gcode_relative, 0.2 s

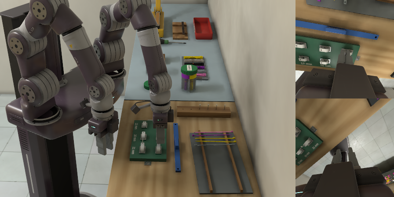R 306 -168 117, 0 0 -100, 0 -100 0, 24. L 388 42 57, 4 -2 -100, 50 -86 4, 5. Base. Camera 1016 -1020 920, -47 73 -49, 84 54 0

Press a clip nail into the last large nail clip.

T2 G91 G1 X0.5 Y0.3 Z-0.3 A0.0 B0.0 C0.0 S19.9
